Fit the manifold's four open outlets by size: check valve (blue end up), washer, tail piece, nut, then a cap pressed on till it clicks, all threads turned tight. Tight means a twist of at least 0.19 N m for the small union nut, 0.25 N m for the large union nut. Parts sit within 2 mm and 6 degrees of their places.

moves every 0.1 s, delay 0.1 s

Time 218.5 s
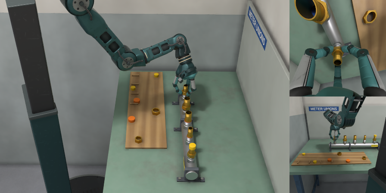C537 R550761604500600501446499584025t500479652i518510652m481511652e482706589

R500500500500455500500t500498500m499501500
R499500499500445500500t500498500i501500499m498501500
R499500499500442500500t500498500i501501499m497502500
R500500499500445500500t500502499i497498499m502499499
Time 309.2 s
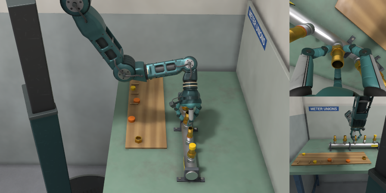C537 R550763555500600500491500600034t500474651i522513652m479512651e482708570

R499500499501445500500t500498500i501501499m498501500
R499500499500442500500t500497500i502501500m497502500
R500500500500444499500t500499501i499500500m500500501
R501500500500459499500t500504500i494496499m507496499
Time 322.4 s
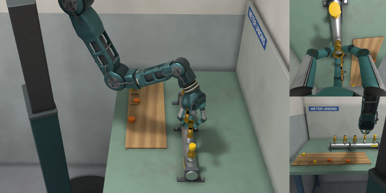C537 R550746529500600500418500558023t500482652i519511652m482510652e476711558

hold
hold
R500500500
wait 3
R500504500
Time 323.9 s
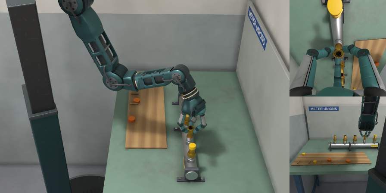C537 R550754529500600500418500558023t500482652i519511652m482510652e474711559

Ri470484480m531484479
Ri470484480m531484479
Ri470484480m531484479
R500501500i470484480m531484479
R499505500i470484480m531484479
R499509500i470484480m531484479
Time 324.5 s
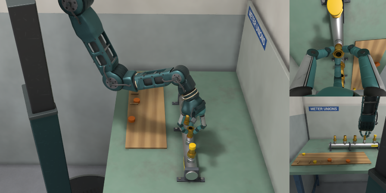C537 R550754529500600500418500558023t500482652i519511652m482510652e474712559

R499511500i470484480m531484479
R500511500i470484480m531484479
R500510500i470484480m531484479
R500508500i470484480m531484479
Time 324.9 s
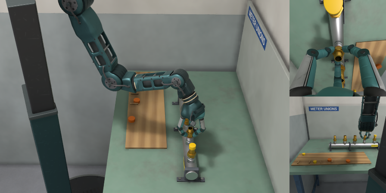C537 R550759529500600500419500558023t500482652i519511652m482510652e473712559

R500506500i470484480m531484479
R500505500i470485480m531484479
Ri470485480m531484479
Ri470485480m531484479
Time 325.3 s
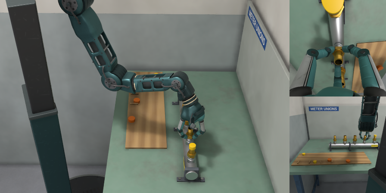C537 R550761529500600500418500558023t500482652i519511651m482510652e473712559

Ri470485480m531484479
Ri470485480m531484479
R499502501t500521488i472486482m529485481
R499502501500496500500t500518491i476489486m525488485
R498502501t500515493i479491489m522490488
R498502501500513500500t500513494i481492491m519491490
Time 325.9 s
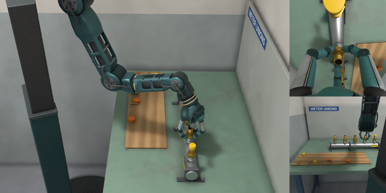C537 R550761529500600500417500555023t500482652i519511651m482510652e473712559

R498502501501532501500t500512494i483493492m518492491
R498502501501543501500t500512495i484494493m517493492
R498502501500545501500t500511495i485494493m516493492
R499502501500545501500i486495494m515494493
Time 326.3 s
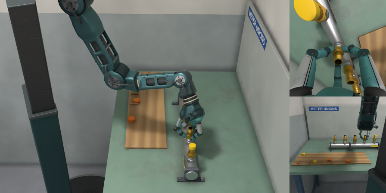C537 R550761529500600501449500586024t500481652i519511652m482510652e476711560

R499502501500542501500t500508497i489496496m511495495
R499502502500527501500t500503499i496499499m504498499
R499502502500507501500t500499500i501500500m499500500
R499502502500490500500t500499500
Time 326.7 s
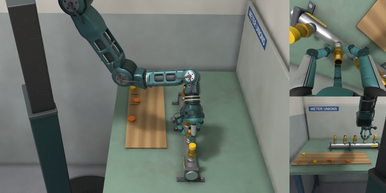C537 R549761529500600500493500600026t500480653i519511652m481511652e483707560

R499502501500478500500t500499500i501501500m499501500
R499501501500466500500t500498500i502501500m498501500
R500500501500458500500t500494499i505503500m495503500
R500500500500455500500t500493499i505503500m494503499
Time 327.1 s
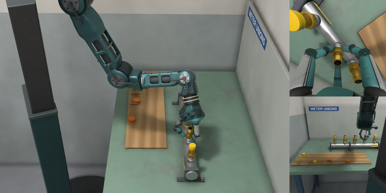C537 R549762530500600500457500590032t500476653i521512652m479512653e479710561

R500499500500458499500t500500499i498499501m502499500
R500498499500469499500t500499500
R500498499500484500500i496498500
R500499500500514500500i495497500m504497500
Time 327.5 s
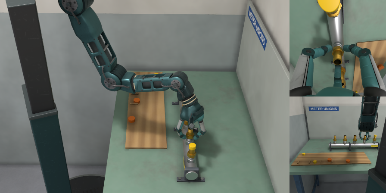C537 R549761530500600500418500557034t500472652i521512653m479512653e473712560

R499500501500541500500i495497500m505497500
R500500501500556500500i498499500
R502499500500559500500t500503499i496498497m504498498
R502500499499559501500t500506498i491495495m508495495
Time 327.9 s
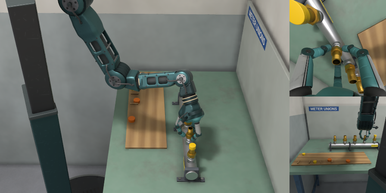C537 R549761530500600501462499592031t500472652i519511653m481511653e477711561

R501499498499553501500t500508497i489494494m510494494
R501499497499519501500t500505499i494497497m506497497
R500499497499481500500t500501500i502501499m498501499
R499498498500455500500t500498501i506504501m493504501
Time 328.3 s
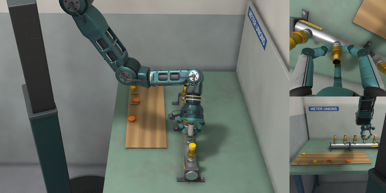C537 R550761530500600501507499600029t500473652i519511652m482510652e487705560

R498499498500445500500i506503500m492505501
R499500499500441500500
R500500499500444499500t500503500i497498500m503498500
R501500499499459499500t500505500i496498500
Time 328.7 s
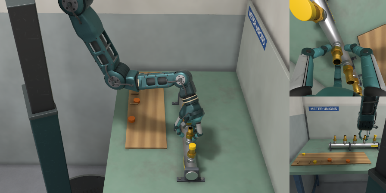C537 R549761530499600501436499576040t500472653i525514652m475514653e476711560

R500500499499480499500t500505500i496498500
R500500500500513500500t500505500i496498500m504497500
R499501500501541500500t500502499i498499499m502499499
R500501501500556500500t500505497i494496497m507496496
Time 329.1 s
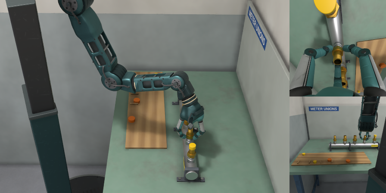C537 R549761529500600500428500570032t500476653i521512653m479512653e473712560

R500501501500559501500t500509496i490494495m511493494
R501499500500559501500t500511496i489494495m512493494
R500499499499552500500t500507497i494496497m508495497
R500499499499518500500t500501500i499499500m502499500
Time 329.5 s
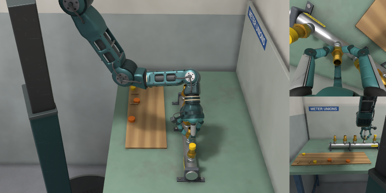C537 R549761530500600501503499600026t500478652i518510651m482511651e483707560

R500499500500479500500t500498500i501501500m499501500
R499499500500454500500t500497500i502501500m498501500
R499499500500445500500t500497500i502501500m497502500
R500500500500442500500t500497500i502501500
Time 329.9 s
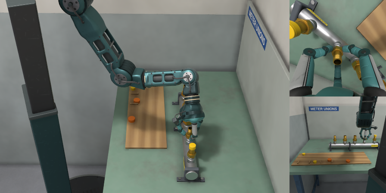C537 R549761530499600500472500596032t500475652i520512651m479512652e482708561

R501500500500444499500t500499501i499500501m499501501
R500500499500459499500i498499501
R500500499500480499500i497498501
R500500500500512500500i496498500
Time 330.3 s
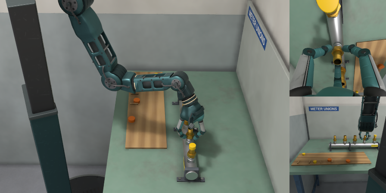C537 R549761530500600500419500558034t500473653i520512652m477513653e473712560

R499501501500541500500t500499500i498499500
R500500501500556500500t500505498i495497498m506497498
R502500500500559500500t500509497i491495496m510494496
R502499500500559500500t500512496i487493493m513493494
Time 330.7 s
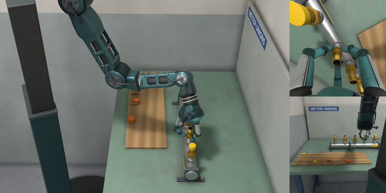C537 R549761530500600501462499592031t500474652i518511653m479512652e477711561

R502499500499553500500t500508497i490494495m509495496
R502499499499519500500t500502499i497498499m502499499
R501499499499480500500t500498500i501501500m499501500
R501499499500455500500t500497500i501501500m498501500
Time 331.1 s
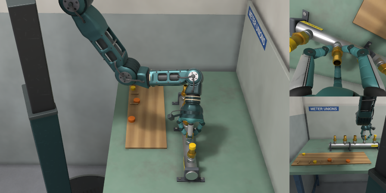C537 R549761530500600500507500600030t500475652i519511653m480512652e486706560

R500499500500445500500i501501500m497502501
R499500500500442500500t500497500i502501500m497502500
R499500500500444500500t500503500i497498499m501499500
R500500499499459499500t500504500i495497499m504498500
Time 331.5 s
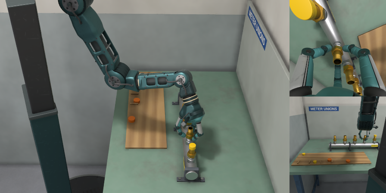C537 R549761530499600501436499577036t500472652i521512653m477513652e476711560

R500500498499476499500t500504500i499500499
R500500500500490500500t500499500m503498500
Rt500501499i496498498m502499499
Rt500505498i492495497m506497497
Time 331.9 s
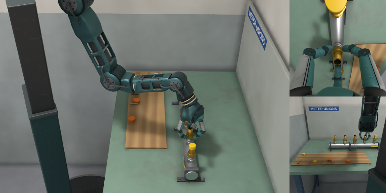C537 R549761530500600500415500553031t500475652i520512652m480512652e472712559

R500500500500500500500t500506498i491495497m507496497
Rt500506499i491495497m507496497
R500500500500504500500t500505498i490494496m508496497
R500500500500523500500
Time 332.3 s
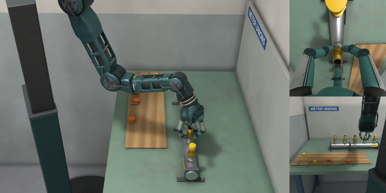C537 R549761530500600500415500553028t500477652i519511652m481511652e472712559

R500500500500544500500t500505498
R500500500500556500500i491495496
R501500500500559500500t500507498i490495496
R501500500500559500500t500508497i489494495m509494495
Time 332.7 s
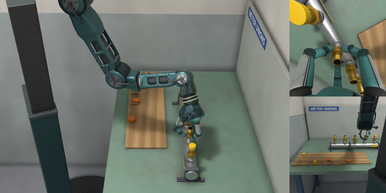C537 R549761530500600500462500592027t500477652i518511652m481511652e477711561

R501500500500552500500t500506498i491495496m508496497
R500500500499518500500t500502499i497498499m503499499
R500500500500480500500t500499500i501500500m499500500
R500500500500454500500t500498500i501501500m499501500
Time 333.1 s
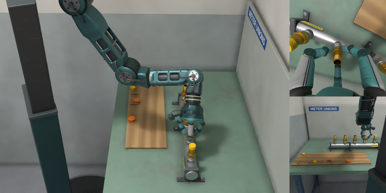C537 R549761530500600500508500600028t500477652i519511652m481511652e487705560

R499500499500445500500t500497500i502501500m498501500
R499500499500442500500t500497500i502501500m497502500
R500500500500445500500t500502501i498499500m499501501
R501499500500459499500i496498500m499500501
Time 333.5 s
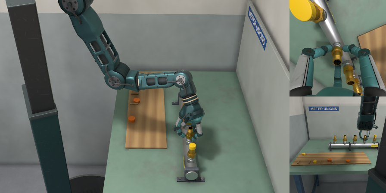C537 R549761530499600500444499583033t500474652i521512652m478512652e476711560

R501499499500479499500t500504500i499500500
R500500500500512499500t500506500
R499501501500541500500t500506500
R500501501500556500500t500502499i496498499m504498499
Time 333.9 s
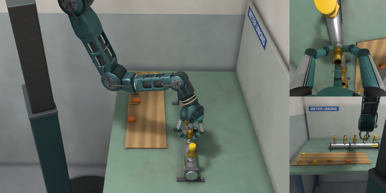C537 R549761529500600500428500569031t500478653i520512653m478513653e473712560

R500501501500559500500t500506496i491495496m509495496
R499500501500559501500t500509495i486492494m513493494
R500499500500553501500t500508497i490494495m509495496
R500499500499519501500t500503499i498499499m502499499
